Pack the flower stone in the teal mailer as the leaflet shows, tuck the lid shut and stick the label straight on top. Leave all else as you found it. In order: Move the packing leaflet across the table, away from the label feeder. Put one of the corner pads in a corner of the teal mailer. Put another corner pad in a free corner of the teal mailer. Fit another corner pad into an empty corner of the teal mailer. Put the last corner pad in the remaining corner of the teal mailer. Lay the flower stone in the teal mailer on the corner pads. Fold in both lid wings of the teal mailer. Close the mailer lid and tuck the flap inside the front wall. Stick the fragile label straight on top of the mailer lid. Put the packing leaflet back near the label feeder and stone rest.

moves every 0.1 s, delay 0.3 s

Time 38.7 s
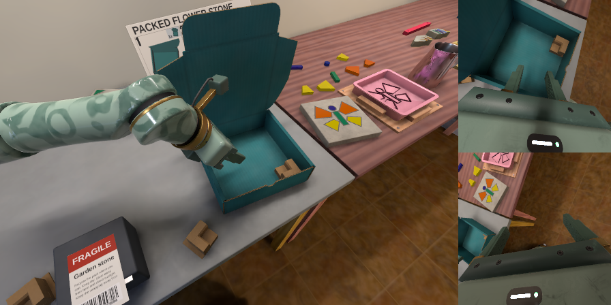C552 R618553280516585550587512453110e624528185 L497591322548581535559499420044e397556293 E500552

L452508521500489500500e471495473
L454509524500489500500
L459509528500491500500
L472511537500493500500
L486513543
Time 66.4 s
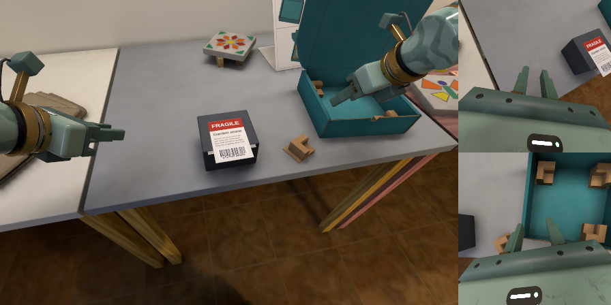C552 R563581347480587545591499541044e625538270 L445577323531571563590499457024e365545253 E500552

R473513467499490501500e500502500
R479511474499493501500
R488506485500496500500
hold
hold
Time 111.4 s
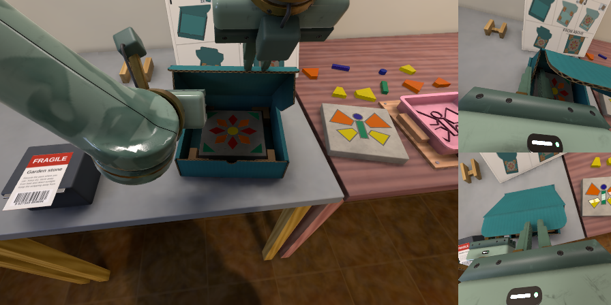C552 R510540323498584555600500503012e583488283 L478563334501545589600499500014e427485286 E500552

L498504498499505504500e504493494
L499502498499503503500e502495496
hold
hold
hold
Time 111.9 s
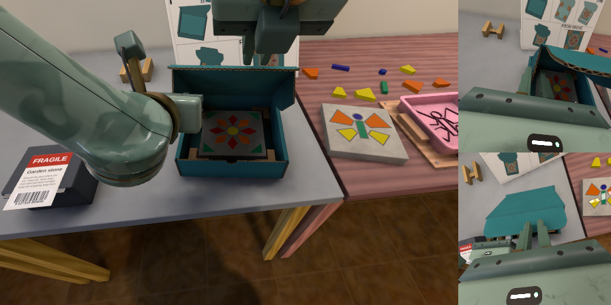C552 R510539323498584555600501503012e582488283 L477565334504546589600504493014e428483284 E500552

L500499500500500500496
hold
L500499499500500500497
hold
L501500499500500500497
hold
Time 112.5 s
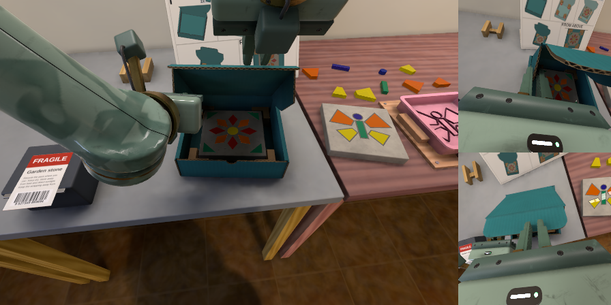C552 R510539323498584555600501503012e582488283 L477565334504547588600504493004e428483284 E500552

R500504498
R498511496500499499500
R498517496
R499520497 L501500500500501500504
R500520498
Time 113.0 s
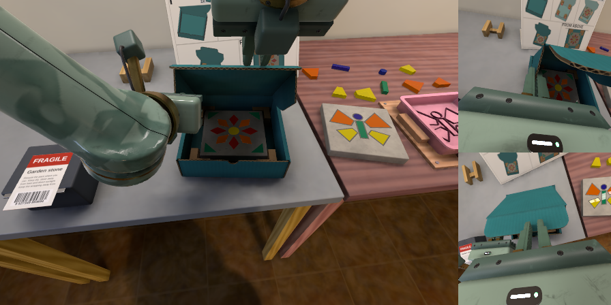C552 R510541323498584555600501503012e582488284 L477565334504547588600504494002e428483284 E500552

R501521500
R501519499
R501516496
R501511496
hold
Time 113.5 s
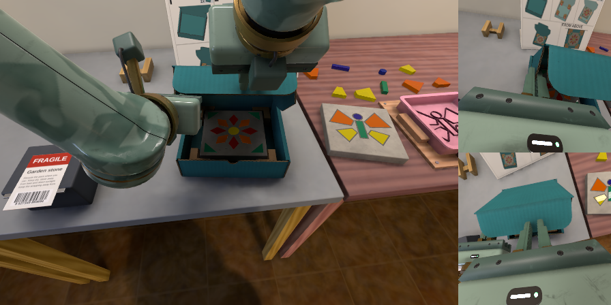C552 R509550322498583555600500504012e581491287 L477565334504546589600504493002e428483284 E500552

hold
hold
L502498500500500500516
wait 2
R500501499
hold
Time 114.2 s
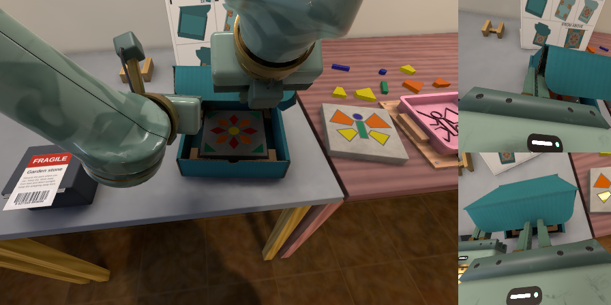C552 R509554321498584555600500504013e581493288 L477565334504547588600504493002e428483284 E500552

hold
L499504497499499499500
L497512491497497497500
L496518488495496497500e505506506
Re499498499 L497520490494498499500e506507506
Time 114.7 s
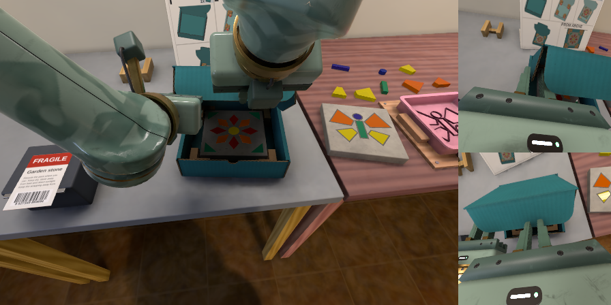C552 R509554321498584555600500504012e581493288 L477565333504547588600503493018e428484284 E500552

L494518493492499500500
L488514497491500500500
L481506503491501500500e462507496
L474497509491503501500e442511488
L476488516490506500500e434517481
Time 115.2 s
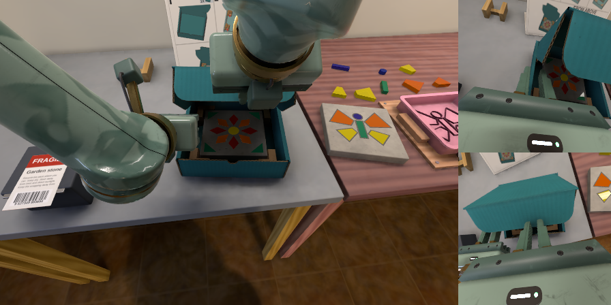C552 R509554320498584555600500504012e580492288 L474574329502556583600500497018e428487287 E500552

L488482523490511497500e441521480
L498478527490514496500e455522484
R501500501500500500500 L499477528490514496500e468521489
L500477528490514495500e479519495
L501477528490514495500e490514501
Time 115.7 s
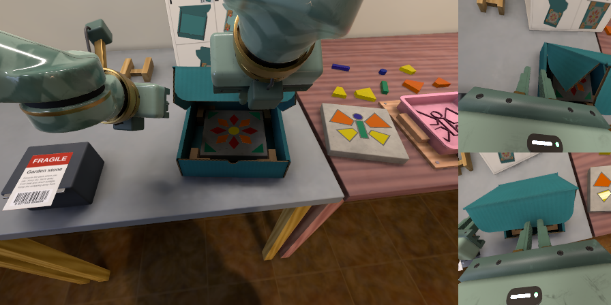C552 R509554320498584555600500504012e581493288 L465570338513570570599497485018e399494280 E500552

L506480526491515495500e502509508
L515486523491515495500
L527493520490514496540
L539501515491513496540
L547507512492512496540
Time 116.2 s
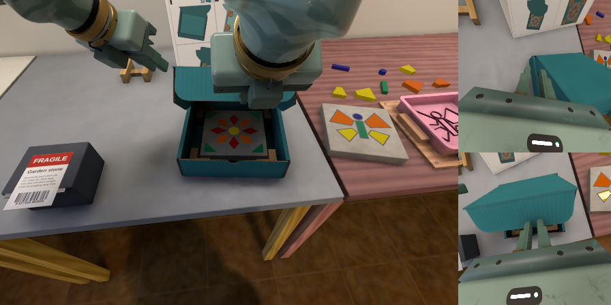C552 R509554320498584554600500504012e581492288 L468558354537580546589482459018e392504281 E500552

L549510511492512497540
L550511510493511497540
L550511509493511496513
L546513508493510496500
L541515505494509497500
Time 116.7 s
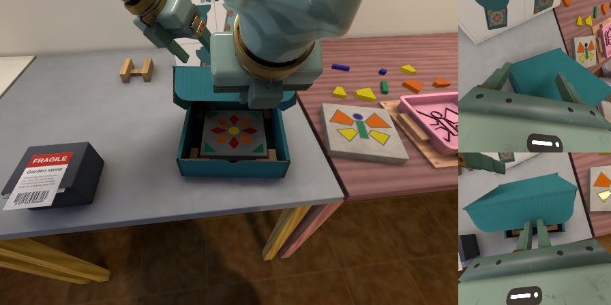C552 R509554320498584554600500504012e581492288 L490561360550583524578469445100e408510294 E500552

L533517501495508498500
L525519497496507498500
L516515496497504498500
L507507498
R500500500
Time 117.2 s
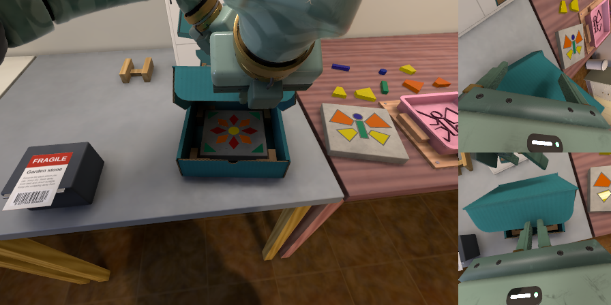C552 R509554320498584554600500504012e580492288 L512569363557582503565457437104e432521304 E500552

hold
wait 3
L500500501
hold
L500500500
hold
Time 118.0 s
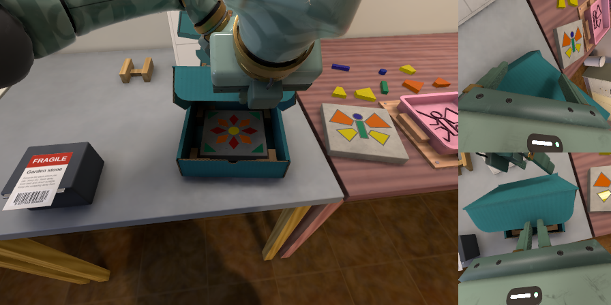C552 R509554320498584554600500504012e580492288 L515572362559581501563455436104e436524305 E500552

hold
R502501498502500500500 L500509500500501500500
R502504495503500500500 L500518500
R502510491504500500500 L500520502
R501517487504500500500 L500517503
R501522486505500500500 L500515503
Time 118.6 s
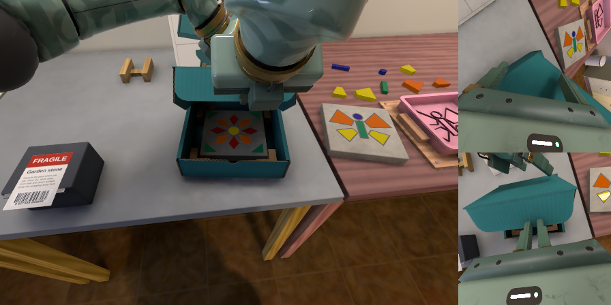C552 R509555320498583556600500504012e581492288 L515575362559581500562455436104e437525305 E500552

R500525487506501500500 L500514502501500500500
R500526489505501500500 L500509497
R501525492503500500500 L500504491502500501500
R501524496 L500502490504501502500
R501523500 L500502492504501502500
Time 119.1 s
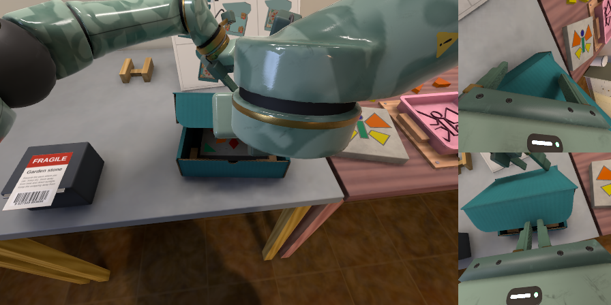C552 R509567313498577564600500503012e575494291 L514584363559581501562455436104e437531306 E500552

R501520505 L501503496505501501500
R501517507 L501503498506501501500
R501513507 L500502498505501502500
R500510506 L500502498504501502500
R500505505501500500500
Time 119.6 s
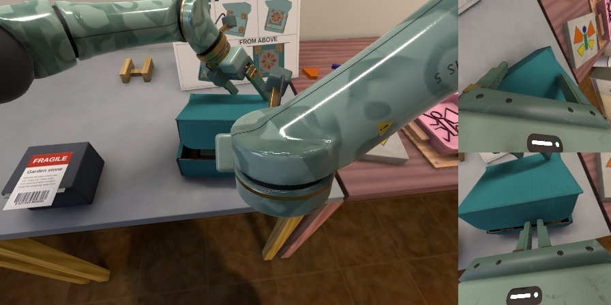C552 R510577312498576565600500504012e571499295 L515584360558581506562461432104e432530306 E500552

hold
hold
hold
R500507499498500500500 L500503498503501501500
R500513496497499501500 L500503498505502502500
R499510496497499501500 L500504498506502503500e499492499
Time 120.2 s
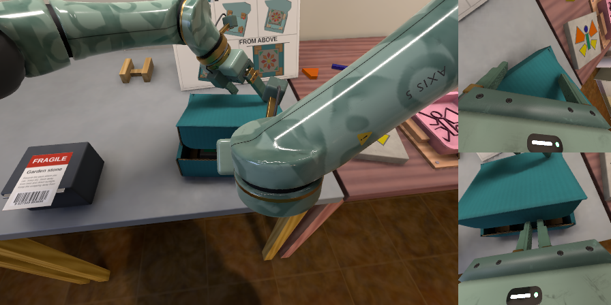C552 R510581314498576565600500503012e570502296 L514584360557581510562464430103e430529305 E500552

R500502496497500500500 L500504499507501503500
R500489497e505491496 L500504499508501503500
R502477500498498500500e513485490 L500505500508501503500
R509471510497495500500 L500506501508501503500
R516469521496491500500 L500507501509501504500
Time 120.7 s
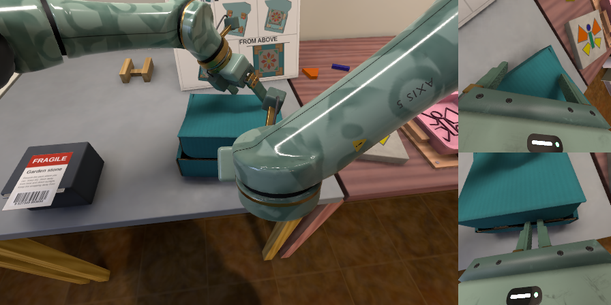C552 R510585312497579561600500504012e571505298 L515585360556582516562472427104e429526305 E500552

R524477526499487500500 L500508501508501504500
R529487522503484500500 L500505502507501503500
R527492517504485501500 L500504502506500503500
R522494514503488501500 L500504502505500502500
R513498508502493500500
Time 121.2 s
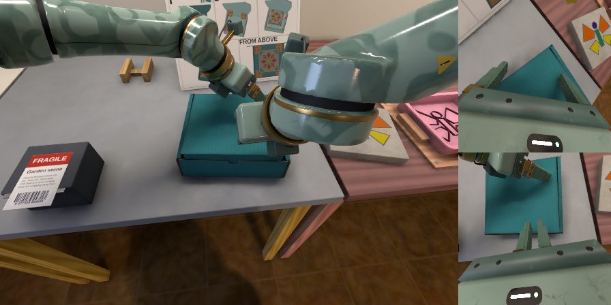C552 R516571319490581557599501517012e589501290 L515587360553580527562485423104e428523304 E500552

hold
L499503501501499502500
hold
hold
hold
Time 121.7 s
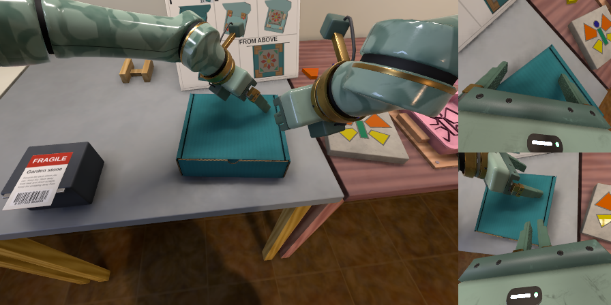C552 R526569324478579558594500535012e606506282 L515587360553579531561490421104e428522304 E500552

hold
R500500501
hold
R500500501
hold
hold
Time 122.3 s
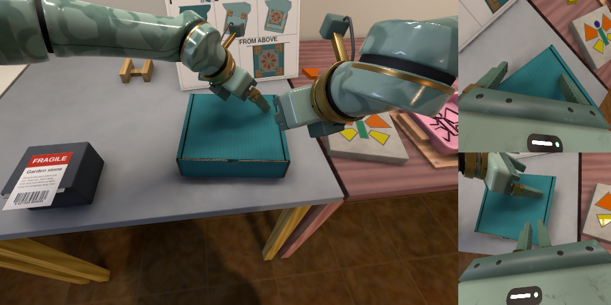C552 R526569325479579558594500534012e606506282 L515587360552579531561490422104e428522304 E500552

L499489501
L496475500502500501460
L483473492506502501460
L468483484509504502460
L459493480510505502468
L458499479510506502500
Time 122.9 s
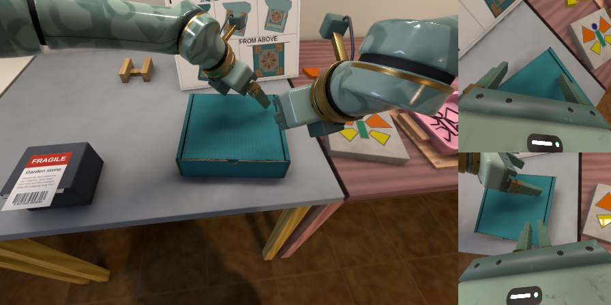C552 R526569325479579558594500534012e606505282 L514582360552579532561491422093e427518303 E500552

L458501478511506502500
L458501478511505502500
L458501478510505502500e459498473
L458501478510506503500e455508470
L458501477511506503500e453520467
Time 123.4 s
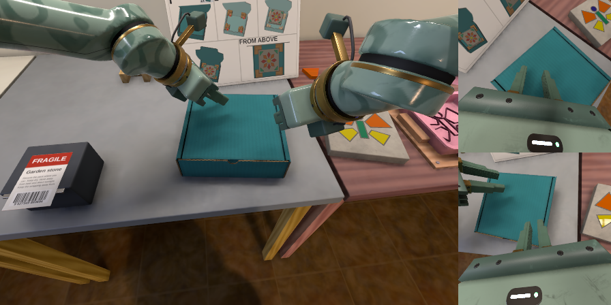C552 R526569325478579558594500535012e606506282 L491578349553573543553511416032e400511290 E500552

L457502478511506502500e453527461
L457502479511506502500e455529455
L459501479511505502500e463531453
L464500481509505502500e471527455
L470501485507504502500e479521461
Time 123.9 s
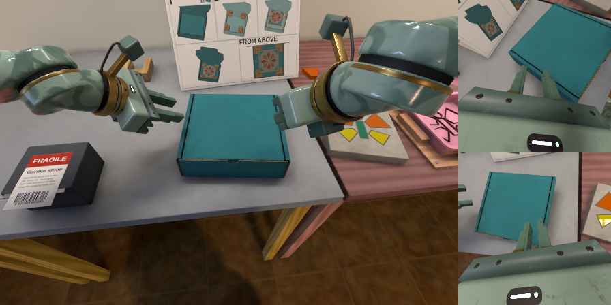C552 R526569325478579558594500535012e606506282 L470578339555566551544529415032e380518276 E500552

L483501492504502501500
hold
hold
L500500499500500500500
hold
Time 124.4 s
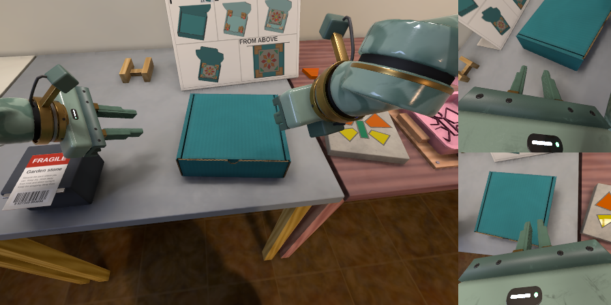C552 R526569325479579558594500534012e606506282 L453578330558559556537543417032e366530255 E500552

B499500499
B491499495
R500499499 B476497489
B461495482
B453495478
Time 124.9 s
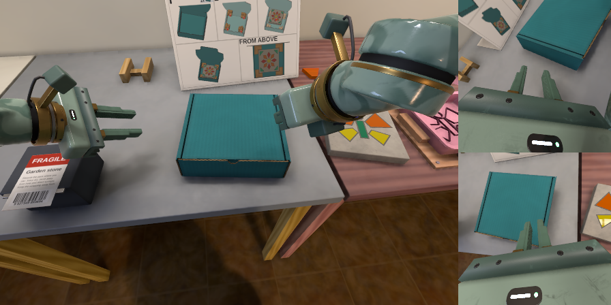C552 R526569325479579558594500534012e606505282 L453578330558559556536543417032e366530254 E500552

B453495477
B460495481
B473497487
hold
hold
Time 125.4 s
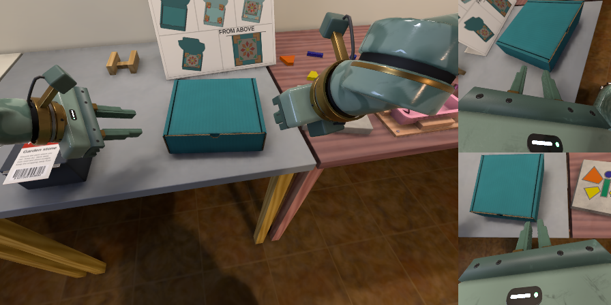C552 R525569325479579558594500534012e606506282 L452578331558559556536543418032e365530255 E500552

hold
hold
hold
hold
hold
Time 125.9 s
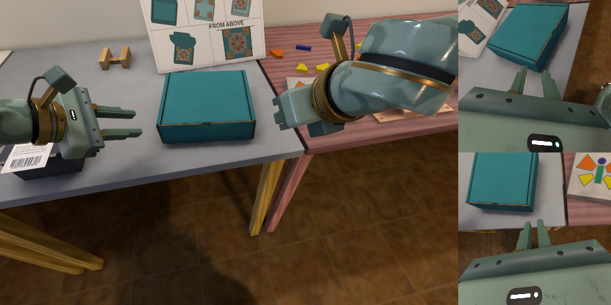C552 R526569324479579558594500534012e606505281 L453578330558559556537543417032e366530254 E500552

hold
hold
L486499493504502501500
L472500486508504501500
L463500481510504501500
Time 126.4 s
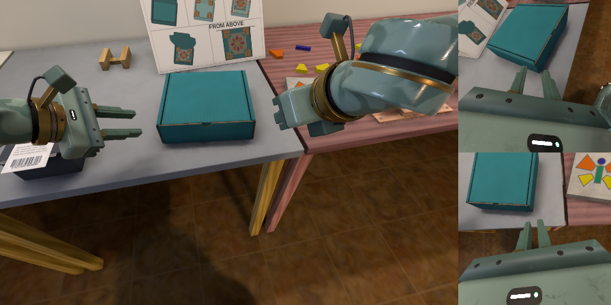C552 R526569325479579558594500534012e606505282 L452578330558559556537543417032e365530254 E500552

L459500479511505502500
L457500479511506503500
L456500479511506503500
L456500478511506502500
L456500478512505502500
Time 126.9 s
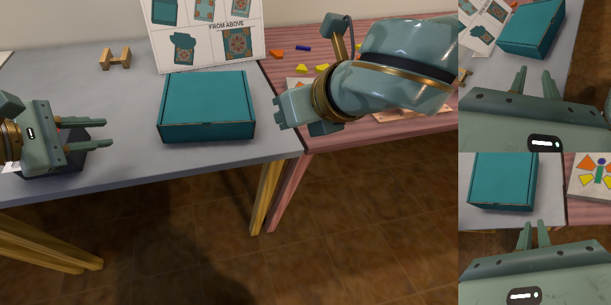C552 R526569325478579558594500535012e606506282 L435578322561551561529557423032e361543225 E500552

L457500478512506502500
L457500478512506502500e517526469
L456500479512506503500e516524476
L457500479511506503500e513518483
L463500481509505502500e510514489
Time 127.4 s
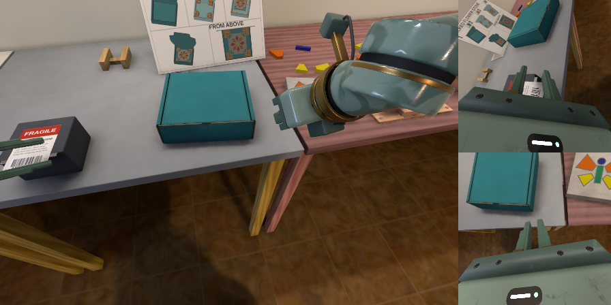C552 R526569325478579558594500535012e606506282 L413578311565541564520572433031e366554204 E500552

L470500485508504501500e507511494
L483500492e503506499
L494500497501501501500
hold
hold
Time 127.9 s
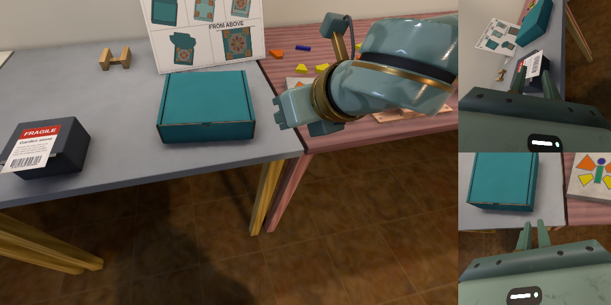C552 R526569325479579558594500534012e606505282 L392578301570530565512584448032e373564195 E500552

L507506507500501500500
L513512513500502500500
L514510514499502500500
L512504513
L509498511
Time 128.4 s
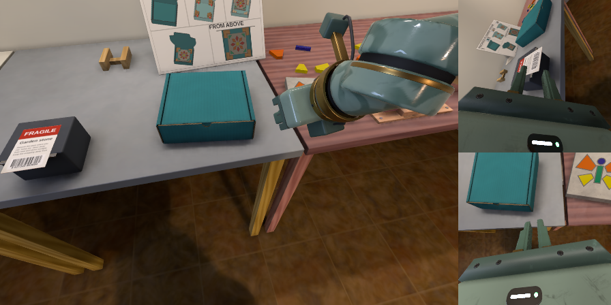C552 R526569325479579558594500534012e606505282 L392580302571530564510585449032e372565198 E500552

L506495508
L503496504
hold
hold
L500500499500500500468
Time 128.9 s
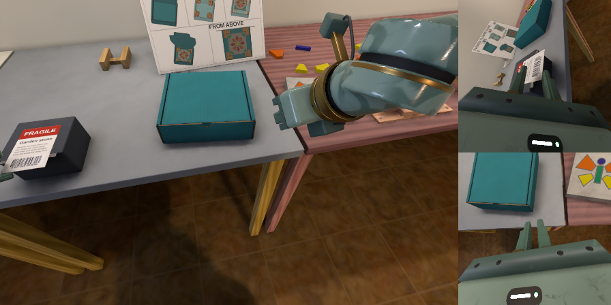C552 R526569325479579558594500534012e606505282 L397581308572531563509585448032e370564202 E500552

hold
hold
hold
hold
hold
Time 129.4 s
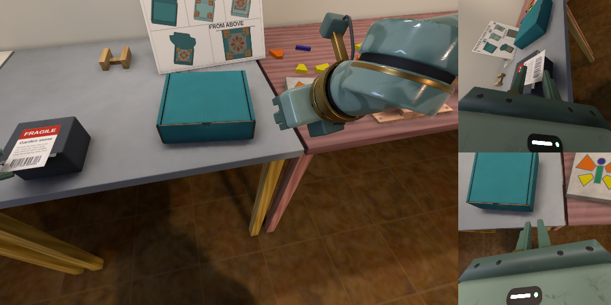C552 R526569325479579558594500534012e606505282 L397581308572531563509585448032e370564202 E500552

L500501499
hold
hold
R493500514501497500500 L499491502495501499500
R486502530501493501500 L499480506491501499500
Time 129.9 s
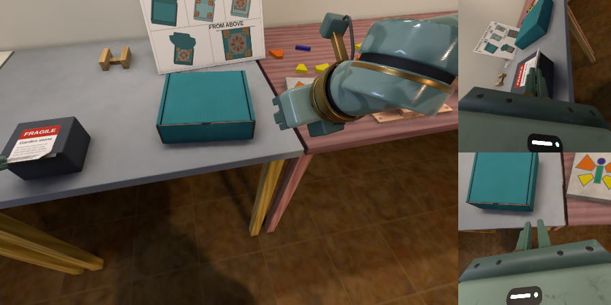C552 R526569325479579558594500534012e606505282 L397581309571530563510585448000e370564202 E500552

R483503539501491501500 L498473510492500499500e490484514
R481502543502489501500 L498470511493500499500e491487517
R479501545502489501500 L498466511494500498500
R479502545502489501500 L501466512496500499500
R480503545502489501500e480513516 L514473517497500499500
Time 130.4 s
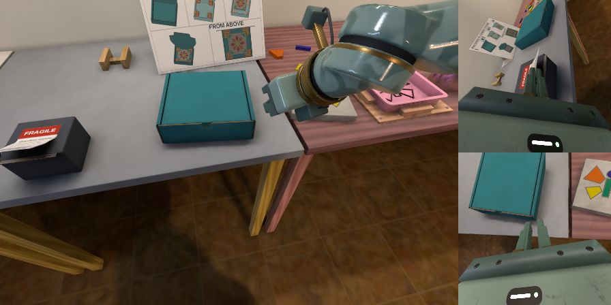C552 R520570338472578556590500544012e601510288 L397572312572535559511579440000e366557208 E500552

R480502546502489502500e475513517 L527482521498501499500
R480502546502489502500 L537492524
R480503544502489501500 L543498525500501499500
R483502539503491501500 L545500524
R486501531502493502500 L545501524501501499500
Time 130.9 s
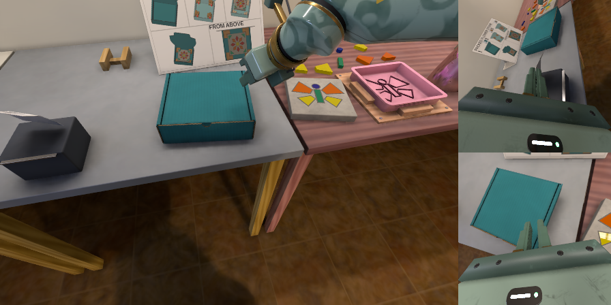C552 R510572361461576551580501560012e591516295 L403559320573538556512574434000e362550217 E500552

R492500517501496501500 L545501524
R497499506 L544501524500501499500
L545502524
R500499499 L545502524501501500500
L545501525501501500500
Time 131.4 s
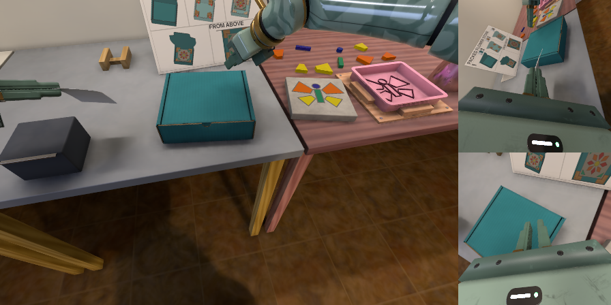C552 R502574379452575546570501572012e578525302 L427559334575537555511574434000e361538235 E500552

L544501525501501499500
L544501525
L544501525
L545501524500501499500
L543501524
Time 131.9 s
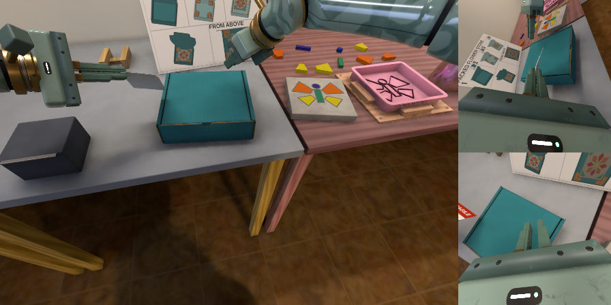C552 R502573379452575546570500571012e578525302 L452560347577537552510574434000e368527260 E500552

L538501522501501500500
L531500518
L517500510
hold
hold
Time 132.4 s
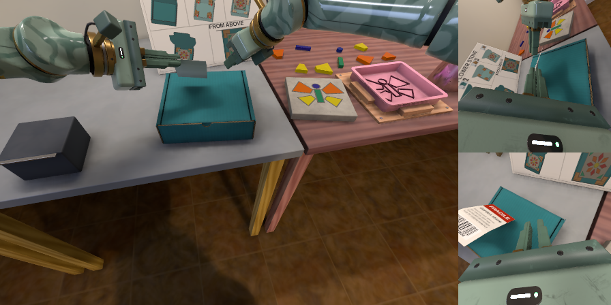C552 R502573379452575547570500571012e578525302 L476561360579536551509574433000e383523281 E500552

L499500499
hold
hold
hold
hold
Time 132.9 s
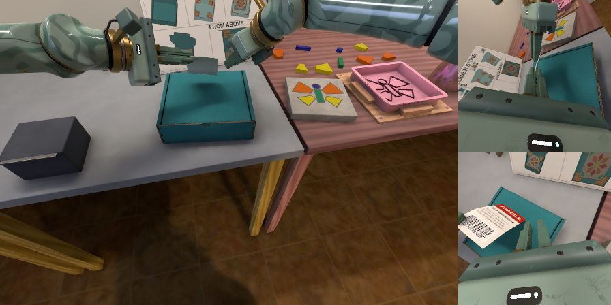C552 R502573379452575546570500571012e578525302 L480561363578536551509574434000e387523285 E500552

hold
L501509497
L501519496
R500499499 L501523494500501500500
L501522492
